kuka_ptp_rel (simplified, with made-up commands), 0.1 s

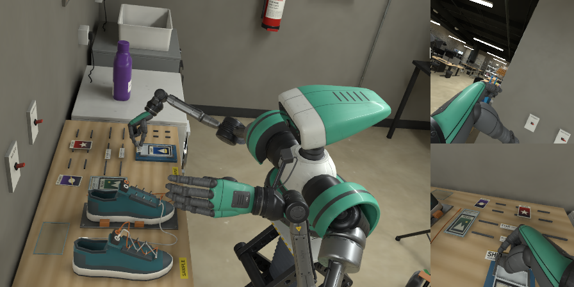R joints 8 59 35 64 80 -84 -9, 409 -623 72, 2 53 -84, 94 -29 -16, 0, tips 14 36 125, 16 56 126, 6 45 65, -10 43 58, -21 41 53. L joints 55 43 2 127 55 -70 79, 496 192 510, 53 -80 -28, -82 -41 -39, 96, tips 15 12 123, 21 -106 124, 4 -106 125, -13 -107 122, -28 -104 102. Torso joints 253. Base. Camera 782 865 1062, -37 -77 -53, -93 35 15

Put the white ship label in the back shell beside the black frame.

R: PTP_REL {A1 -0.58, A2 0.18, A3 0.90, A4 -1.54, A5 0.02, A6 -0.28, A7 -1.62}
